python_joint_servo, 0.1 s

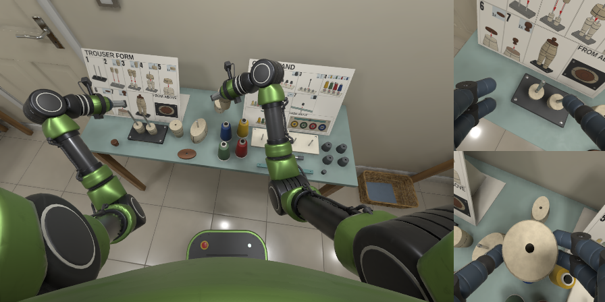R joints -14 22 105 46 -96 84, 635 12 1012, 54 24 -80, 42 -91 1, 44, tips 0 -31 145, 12 31 146, -12 30 146. L joints 35 15 115 52 -104 81, 574 425 1007, 58 14 -80, 24 -97 1, 69, tips 0 44 145, 12 -43 147, -12 -42 146. Torso joints 609. Base. Camera 98 3 1595, 46 0 -89, 1 -100 0
right.servo_j([-0.240, 0.389, 1.827, 0.799, -1.683, 1.458])
right.gripper.move(0.044)
right.move_thumb(0.000, -0.031, 0.145)
right.move_index(0.012, 0.031, 0.146)
right.move_middle(-0.012, 0.030, 0.146)
left.servo_j([0.608, 0.259, 2.006, 0.912, -1.815, 1.414])
left.gripper.move(0.069)
left.move_thumb(0.000, 0.044, 0.145)
left.move_index(0.012, -0.043, 0.147)
left.move_middle(-0.012, -0.042, 0.146)
torso.move(0.609)
base.move(0.000, 0.000, 0.000)

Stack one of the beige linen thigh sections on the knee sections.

right.servo_j([-0.239, 0.388, 1.828, 0.801, -1.683, 1.458])
right.gripper.move(0.029)
right.move_thumb(0.000, -0.021, 0.142)
right.move_index(0.012, 0.021, 0.144)
right.move_middle(-0.012, 0.021, 0.144)
left.servo_j([0.607, 0.258, 2.008, 0.910, -1.815, 1.415])
left.gripper.move(0.070)
left.move_middle(-0.012, -0.043, 0.146)
base.move(-0.003, 0.055, 0.019)
